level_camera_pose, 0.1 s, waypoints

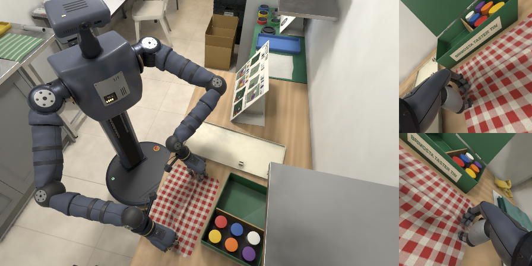R -125 986 200, 0 100 0, 93 0 -38, 19, tips 15 28 124, 23 62 126, 6 62 125, -10 40 66, -21 39 59. L -16 986 471, -1 100 0, -93 -1 38, 22, tips 15 -28 124, 24 -66 126, 6 -64 125, -10 -40 66, -22 -39 59. Base. Camera 1002, 0 81 59, 100 0 0
R469747300500600500593500462019t500500500i500500500m500500500r500500500l500500500 L496747368499600500407499538022t500500500i500500500m500500500r500500500l500500500 B500500500

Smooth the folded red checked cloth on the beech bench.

R469747300499600500593501463012t500504500i500496500m500496500l501500500 L496747368499600501407499538017t500497500i499504500m500503500
